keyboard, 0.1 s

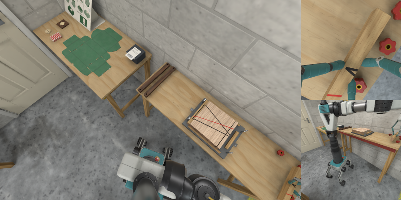R 779 893 -154, 1 100 0, 73 0 -68, 34, tips 0 -18 200, 22 14 200, -22 14 200. Base. Head 20 69. Camera 1785, -1 93 37, 100 1 0

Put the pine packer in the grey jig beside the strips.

> a3 r19 w3 e3 x15
